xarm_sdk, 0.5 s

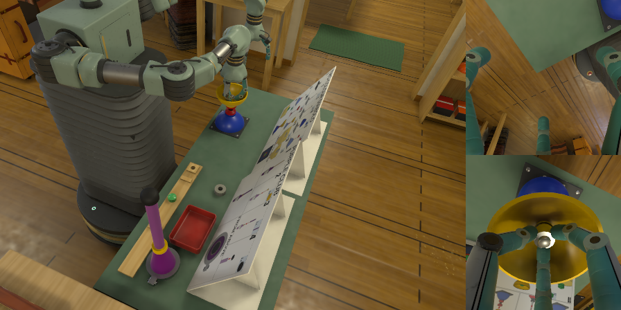R 467 142 141, 0 0 -100, 13 99 0, 19, tips 0 -17 146, 16 9 146, -15 9 146. L 454 359 190, 0 0 -100, 0 -100 0, 133, tips 0 75 147, 64 -37 147, -65 -37 146. Base. Camera 810 -808 915, -21 64 -74, 92 38 7
right.set_servo_cartesian([467.3, 141.6, 140.8, -179.8, 0.0, 172.8])
right.set_gripper_position(114)
right.move_thumb(0.0, -16.6, 146.4)
right.move_index(16.2, 9.1, 146.4)
right.move_middle(-15.1, 8.9, 146.4)
left.set_servo_cartesian([453.8, 358.5, 189.8, 179.9, 0.0, 0.1])
left.set_gripper_position(798)
left.move_thumb(0.0, 74.9, 147.0)
left.move_index(64.4, -37.5, 146.6)
left.move_middle(-64.8, -37.1, 146.2)
base.move(0.0, 0.0, 0.0)

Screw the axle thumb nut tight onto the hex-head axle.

right.set_servo_cartesian([467.0, 141.4, 141.4, -179.7, 0.0, 139.6])
right.set_gripper_position(136)
right.move_thumb(0.0, -19.0, 146.8)
right.move_index(18.5, 10.2, 146.6)
right.move_middle(-17.4, 10.1, 146.5)
left.set_servo_cartesian([453.7, 358.6, 189.7, 179.9, 0.0, 0.1])
left.move_thumb(0.0, 74.8, 147.0)
left.move_index(64.5, -37.6, 146.5)
left.move_middle(-64.7, -36.7, 147.0)
base.move(0.0, -0.1, 0.0)
